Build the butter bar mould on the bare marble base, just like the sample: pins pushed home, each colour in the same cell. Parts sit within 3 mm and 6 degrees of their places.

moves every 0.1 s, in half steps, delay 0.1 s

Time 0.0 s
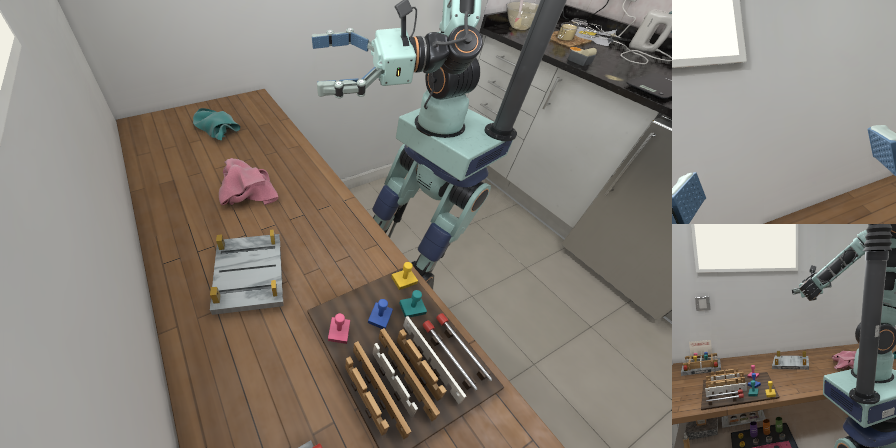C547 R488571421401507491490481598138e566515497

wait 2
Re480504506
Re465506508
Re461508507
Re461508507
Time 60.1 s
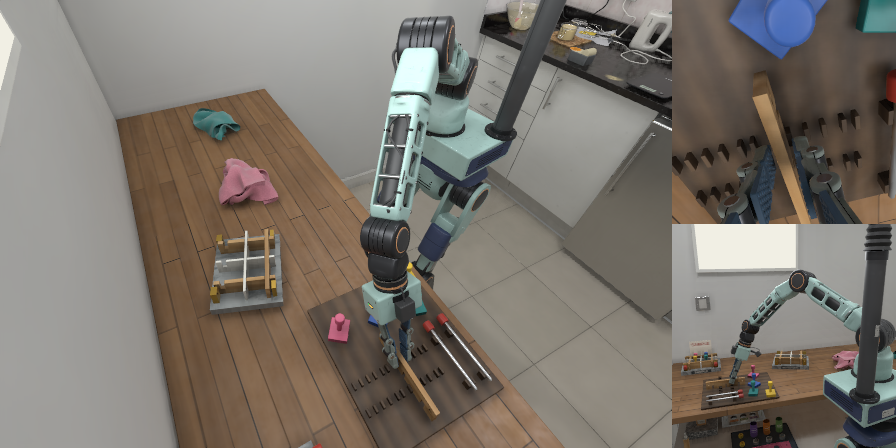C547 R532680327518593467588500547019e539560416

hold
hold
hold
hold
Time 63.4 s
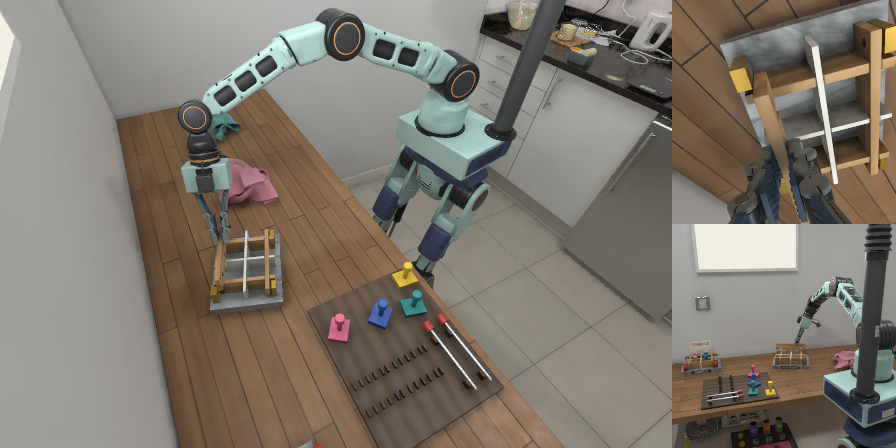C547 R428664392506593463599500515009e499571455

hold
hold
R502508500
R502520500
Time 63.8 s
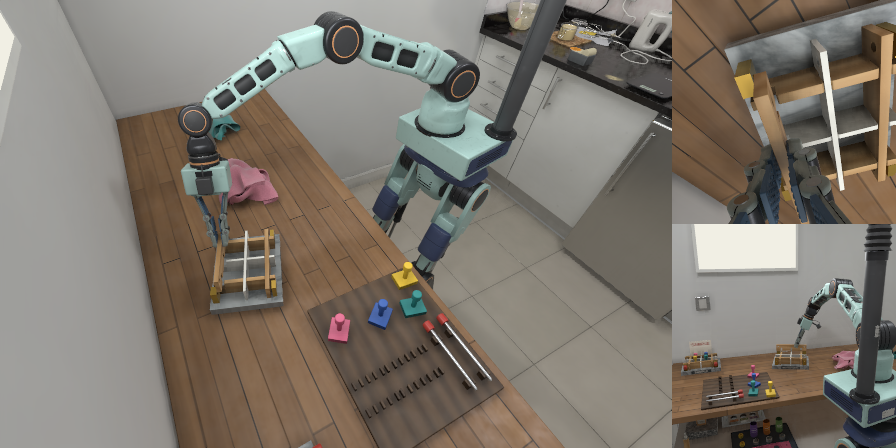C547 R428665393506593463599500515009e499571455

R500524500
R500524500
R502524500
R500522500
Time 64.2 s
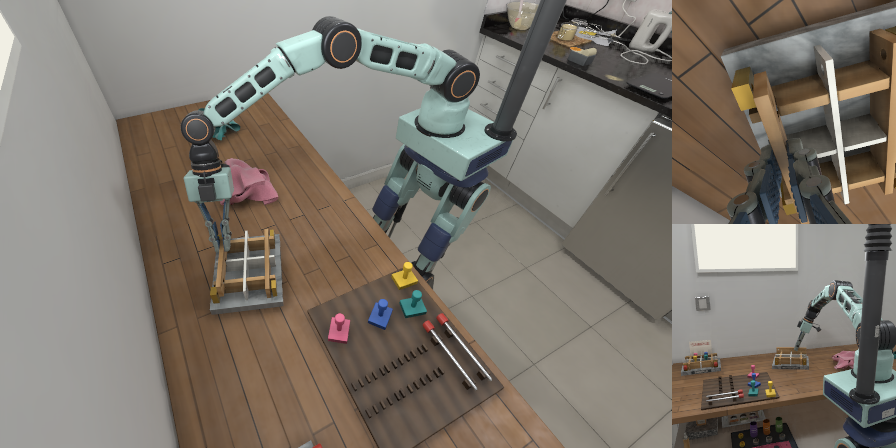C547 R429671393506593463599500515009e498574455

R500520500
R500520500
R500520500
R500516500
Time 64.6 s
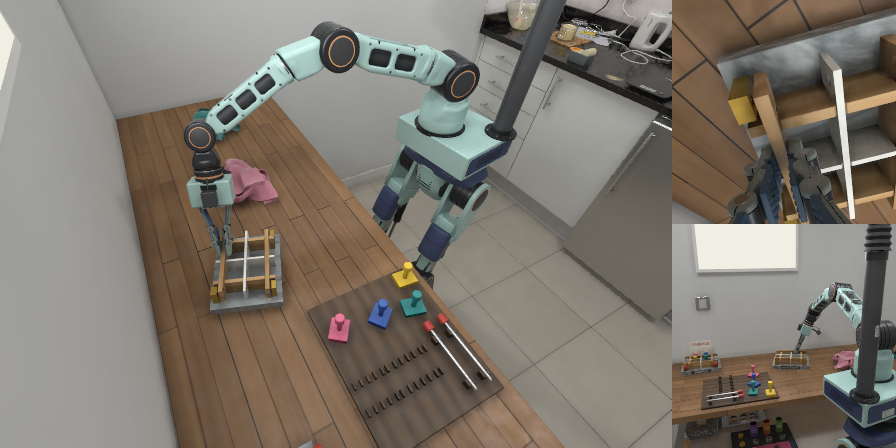C547 R429675393506593463599500515009e497576454

R500510500
hold
hold
R500502500500500500511
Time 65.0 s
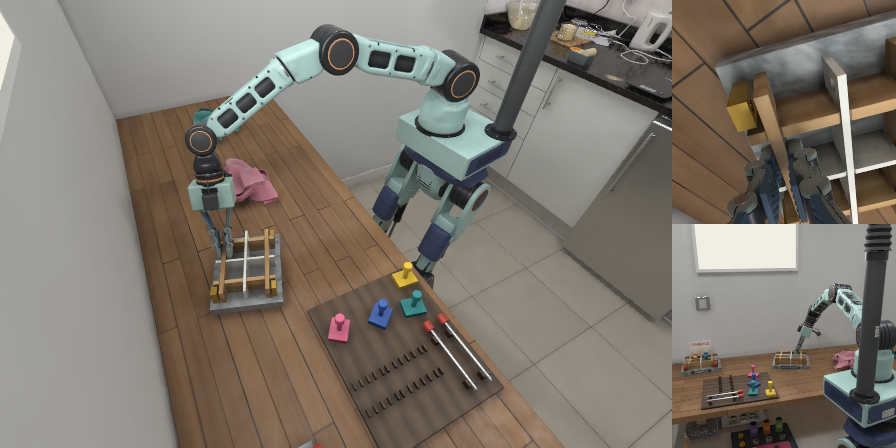C547 R429676393506593463599500515009e497577454

hold
hold
hold
R500488500
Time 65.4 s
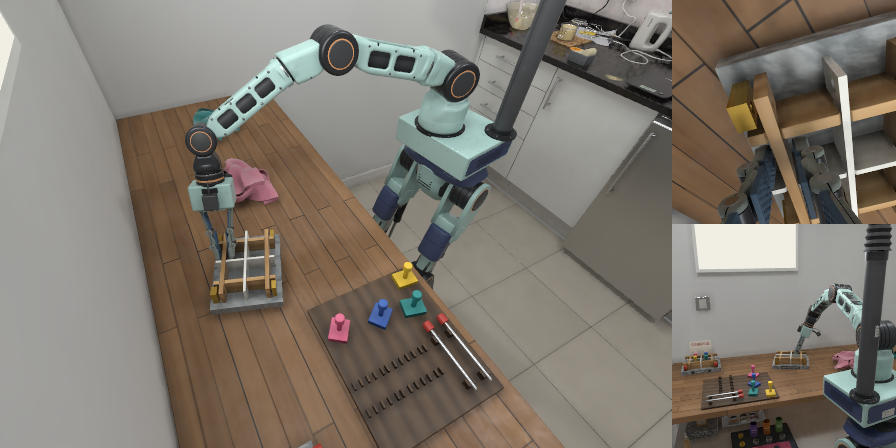C547 R429677393506593463599500515020e497577454

R502470500
R516450494500500500507
R541438483500496500500
R568442475500494500500
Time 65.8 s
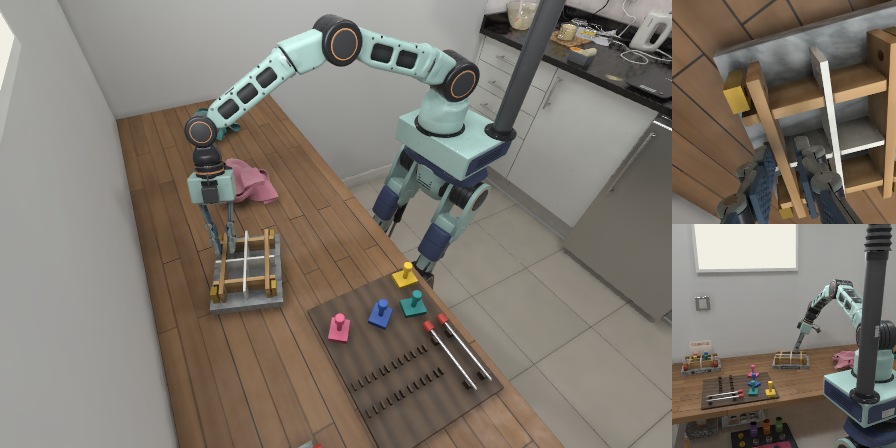C547 R435665390506592462599501517027e500568455

R586460469502494499500
R592478466502492499500e548436481
R595490463502492500500e546446480
R597496464502492500500e543454484
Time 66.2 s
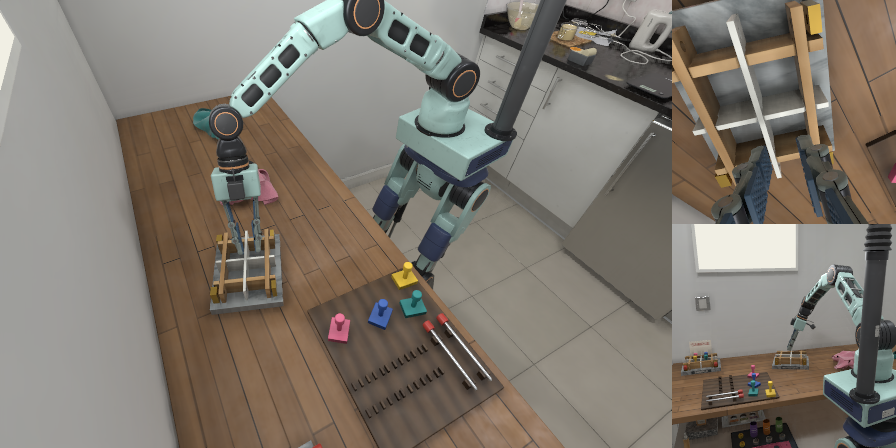C547 R453661383507593464598501521027e511553452

R597500465502492499500
R599500464502492499500
R599500464502492500500
R597498465502492500500
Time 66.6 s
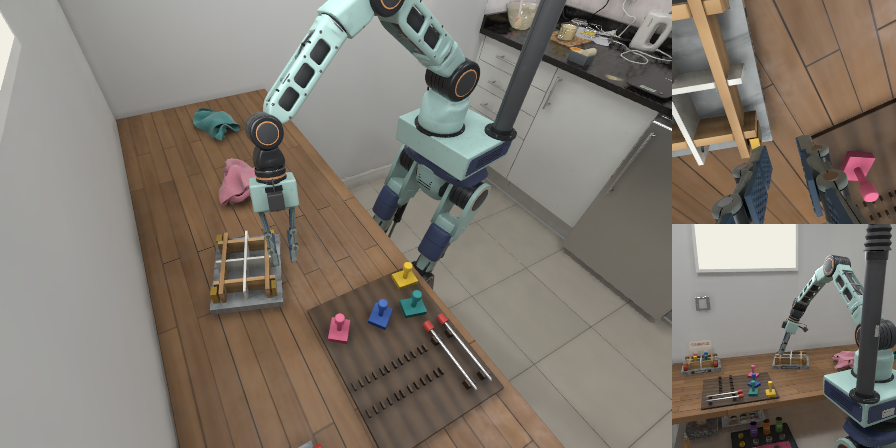C547 R477661375509593465596501527027e520544449

R599500464502492499500
R597500464502492499500
R597500464500492500500
R597500465500492500500
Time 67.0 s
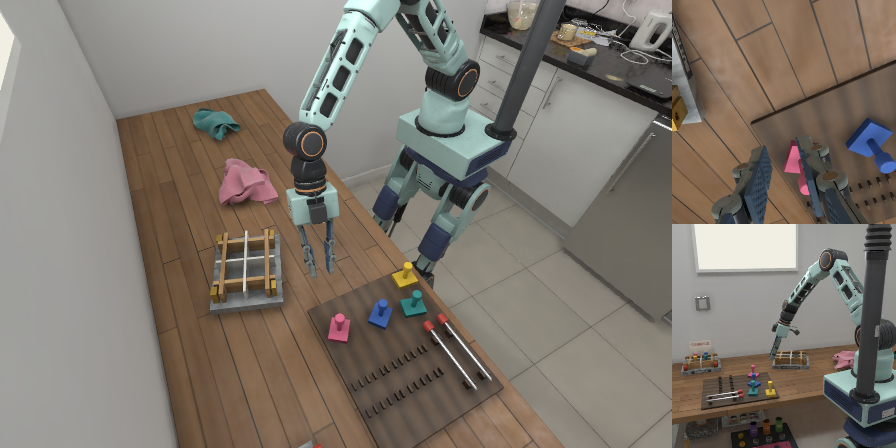C547 R496661368511594467595501532027e529539445

R597498465502492499500
R599500464502492499500
R597500464502492500500
R597500465500492500500
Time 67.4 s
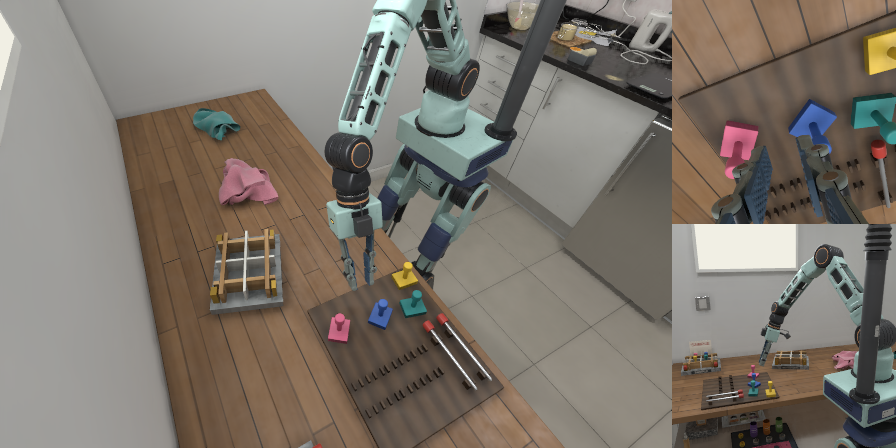C547 R518661360512594469593500538027e538536440

R597500464500492500500
R597502465500492500500
R599506464500492498500
R588522466502492499500
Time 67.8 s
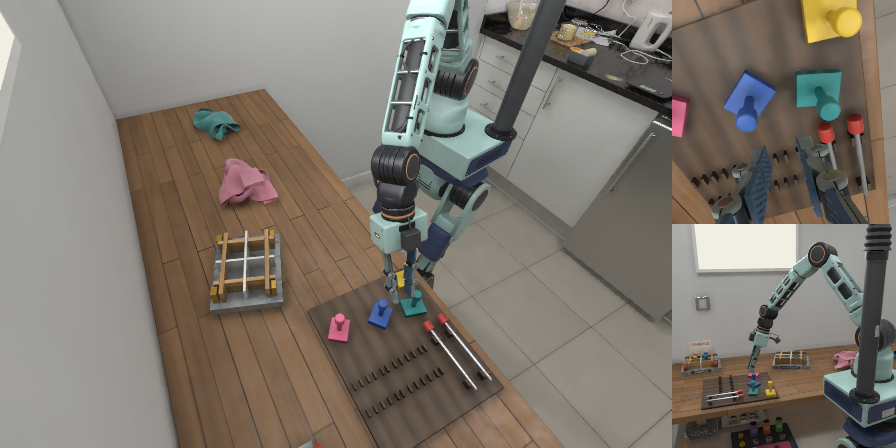C547 R540662352515594470590500543027e547536434

R572542472502494500500e529522457
R549550483500496500500e517524463
R525542491
R507526498
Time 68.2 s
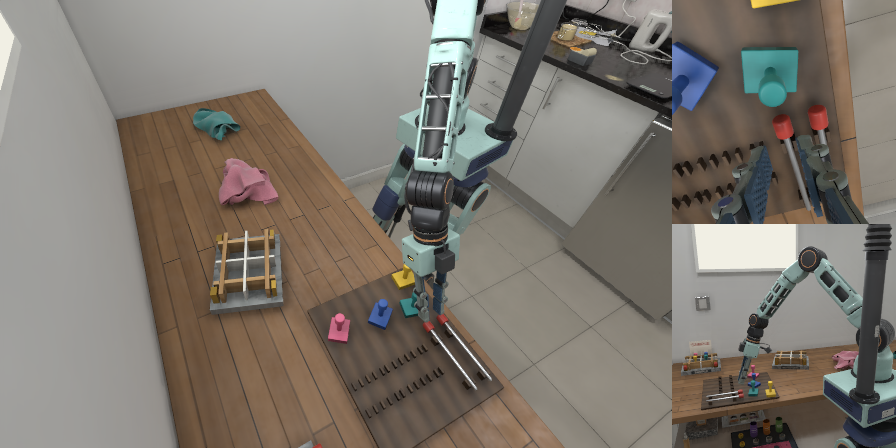C547 R551671347515595471589500546027e551541426

R502512500
hold
hold
R498514500
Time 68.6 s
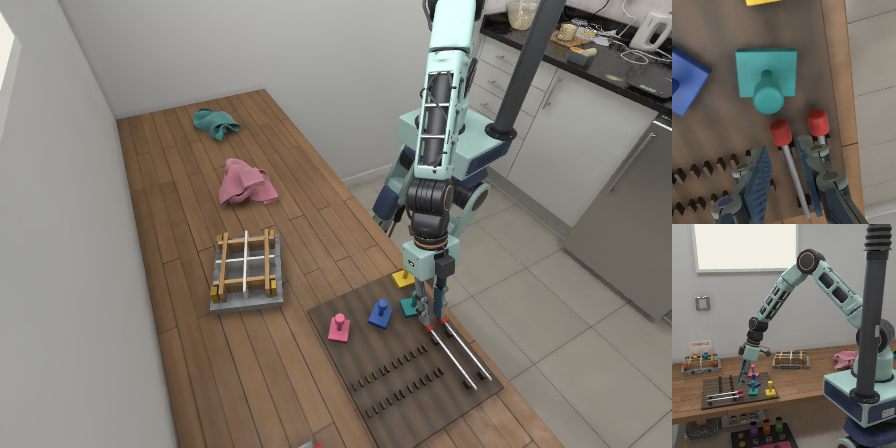C547 R551673347515594471589500546027e550542426

R498528500
R500538498
R500538498
R500532500
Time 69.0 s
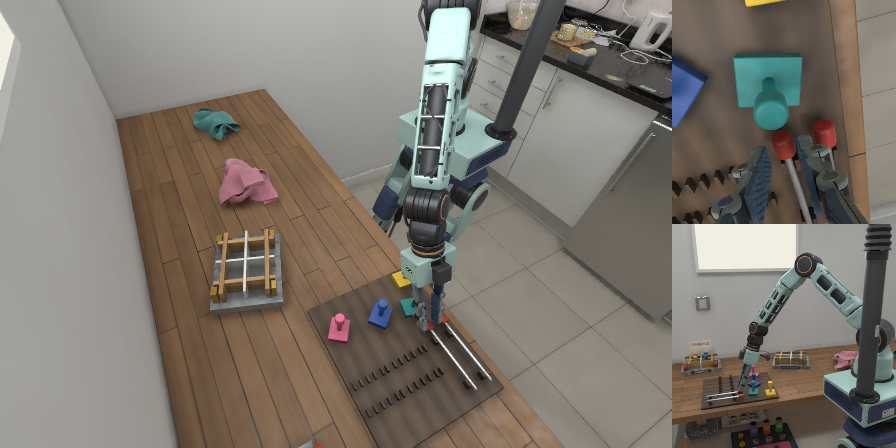C547 R551680347516594471589500546027e548546422

R500524500
R500514500
hold
hold
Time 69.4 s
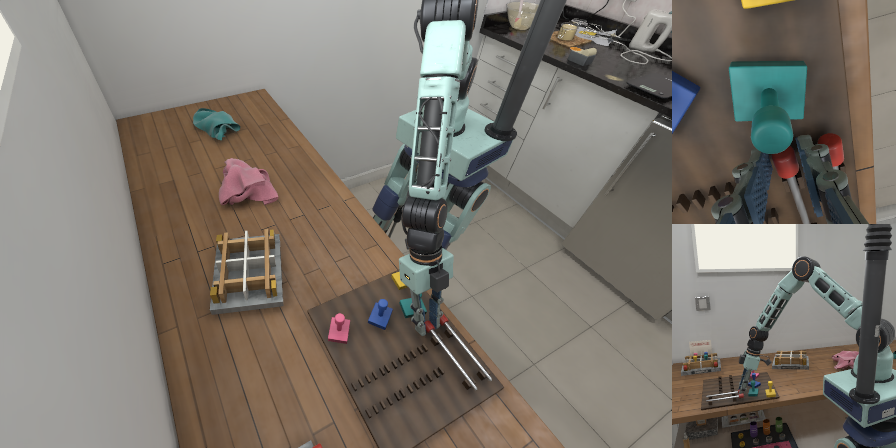C547 R551683347516594471589500546027e547548421

R500498500500500500473
hold
R500500500
hold
hold
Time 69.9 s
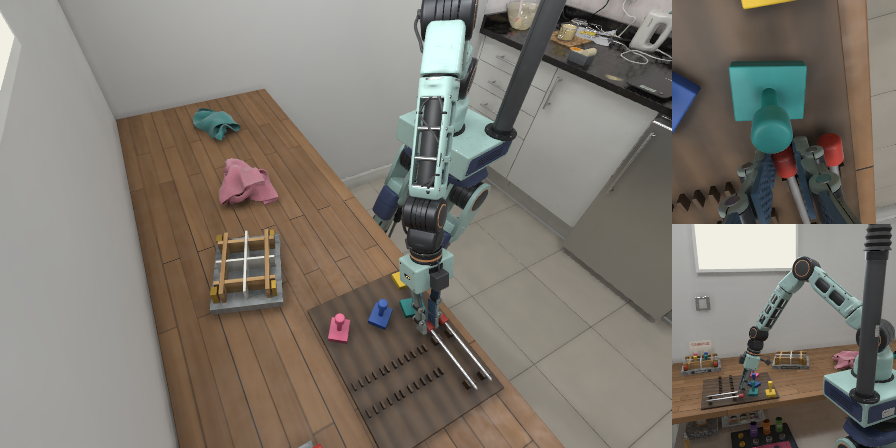C547 R551683347516594471589500546019e547548421

hold
hold
hold
R500480500
R498456501500502500500
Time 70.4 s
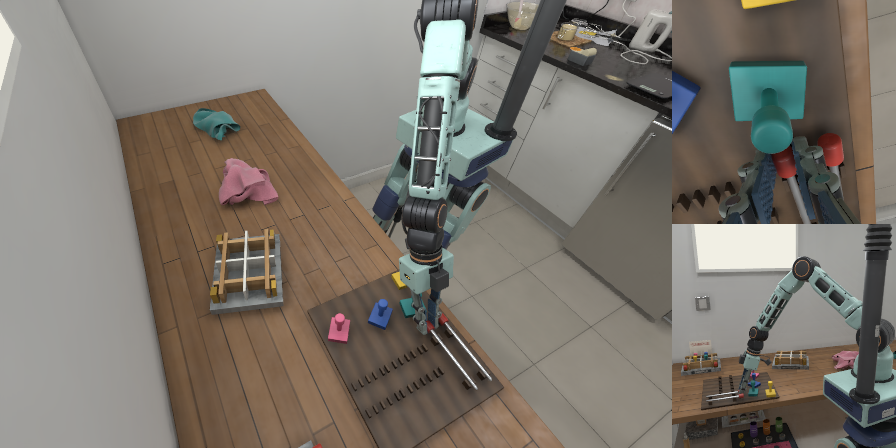C547 R551683347516594471589500546018e547547422

R490430516502512499500
R482418531506522499500
R473434545510534500500
R466460558513544499500
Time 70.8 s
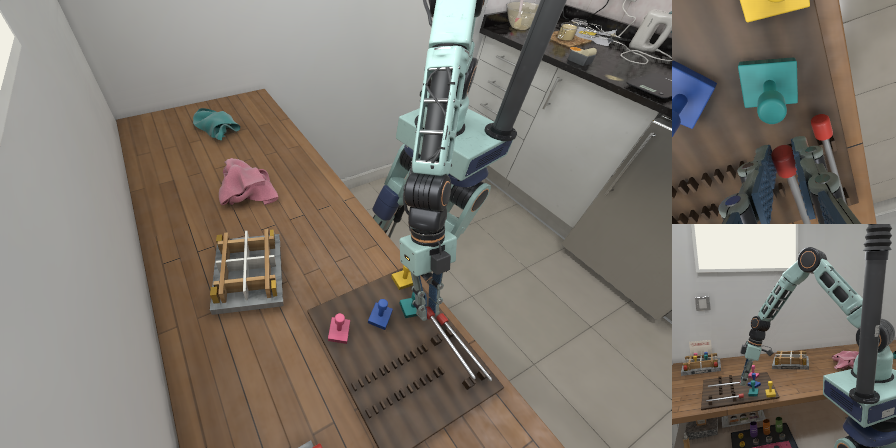C547 R548668352512595472594499535018e554536431

R463478561511548498500
R463488561510548500500
R462494563510548500500
R462498563508548502500
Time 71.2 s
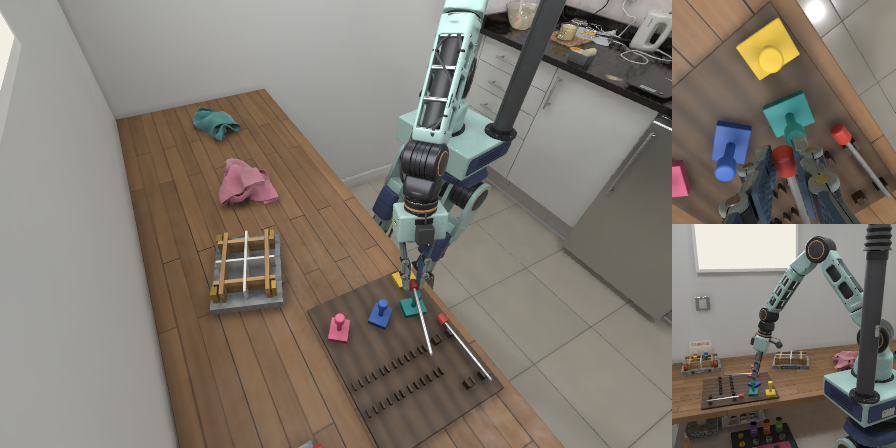C547 R540663365503597476600496499018e561529437

R460500563508548502500
R461500561505548503500
R463502559505548505500
R463500561503550505500
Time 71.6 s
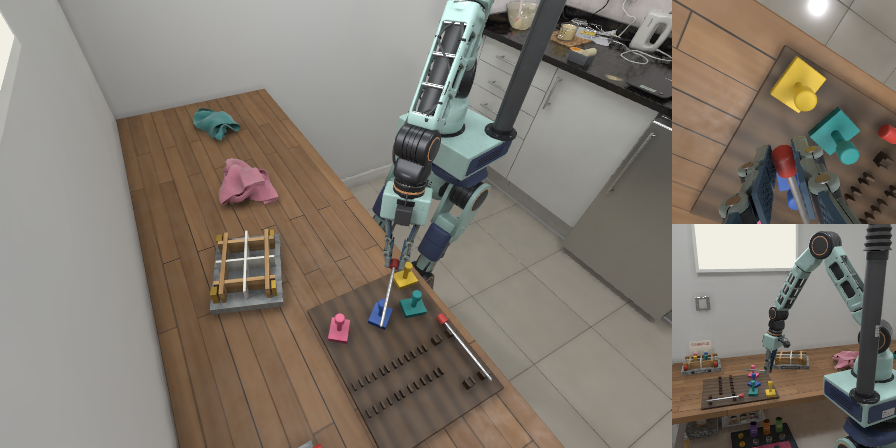C547 R531663379494598481593499462018e566526440

R463500561503548505500
R462500563501548504500
R462500563501548506500e530496503
R461500561498548508500e531500499
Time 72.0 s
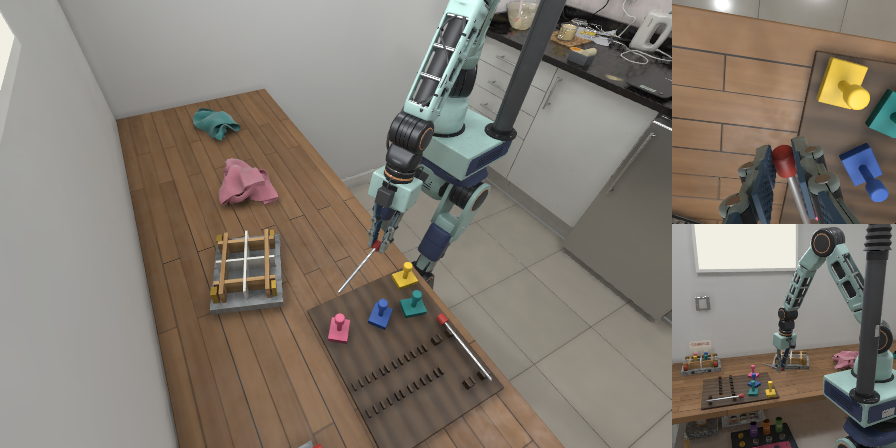C547 R523663393484598486572501431018e571525442

R461502561498548508500
R461504561496548507500
R459512560496548509500
R455522559496546509500
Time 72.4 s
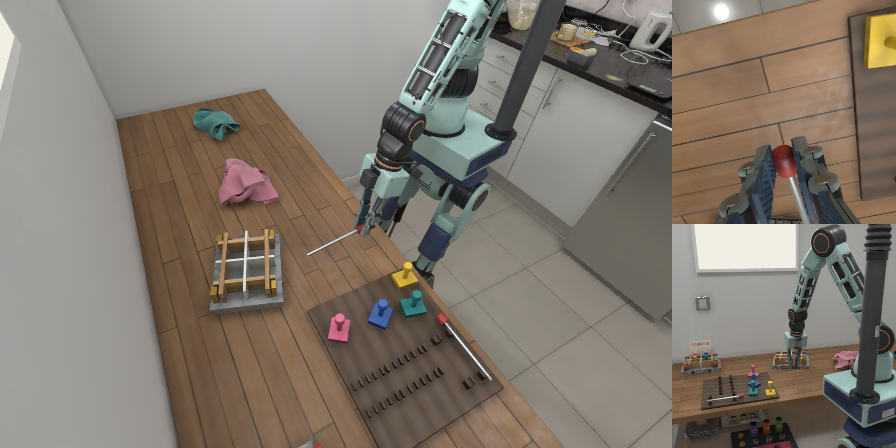C547 R515663406475596490542502409018e575525441

R452544548494540507500
R453560534494530507500
R466556521497516503500
R484538506
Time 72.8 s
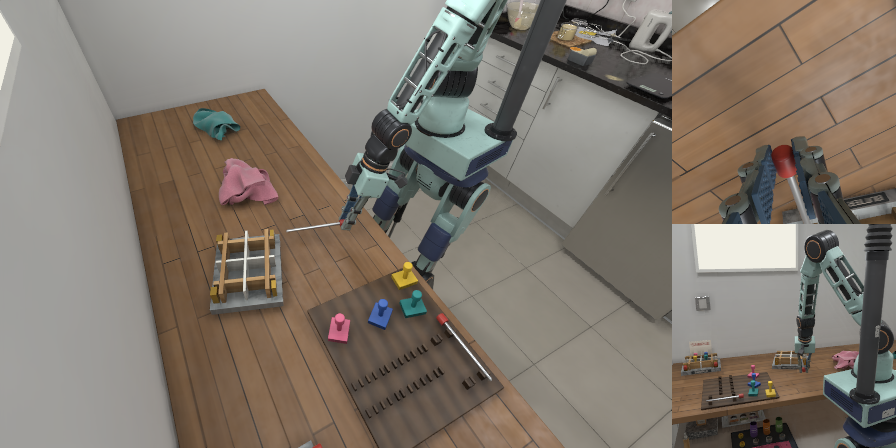C547 R504674416468594495515500401018e565531434

R494518501
R499504498500500500500
hold
hold
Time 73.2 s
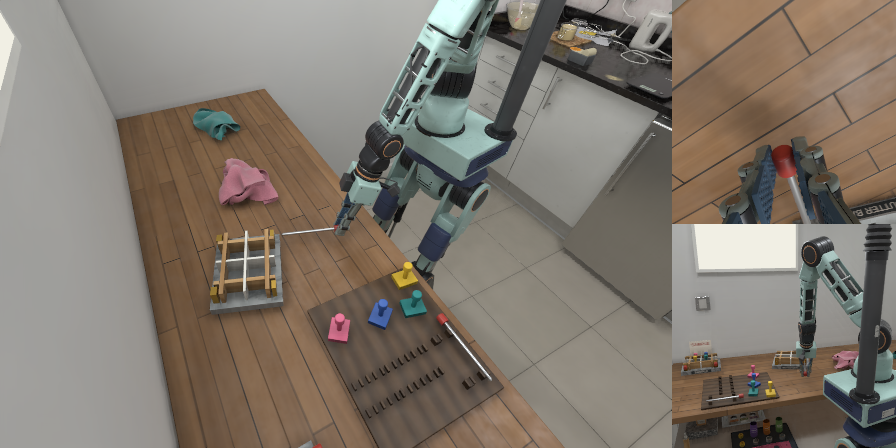C547 R503677416468595495515500401018e562532432

R488500497
R479502495500502502500
R473502494
R472500495
